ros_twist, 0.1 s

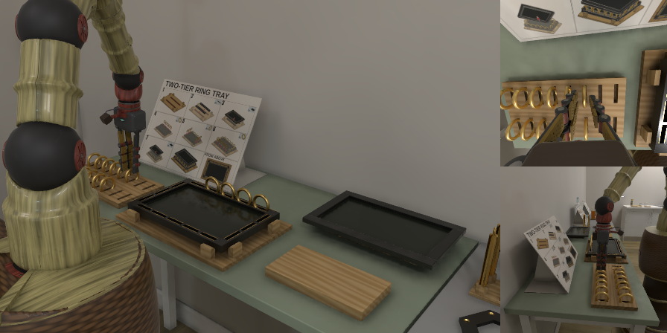R 491 447 50, -1 5 -100, 6 -100 -5, 24. Base. Camera -325 -807 635, 68 63 -37, 69 -73 2

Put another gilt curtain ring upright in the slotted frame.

twist: {linear: {x: -0.009, y: 0.003, z: -0.036}, angular: {x: 0.00, y: 0.00, z: 0.00}}
gripper: {position: 0.016}
cmd_vel: {linear: {x: 0.000, y: 0.000}, angular: {z: 0.00}}
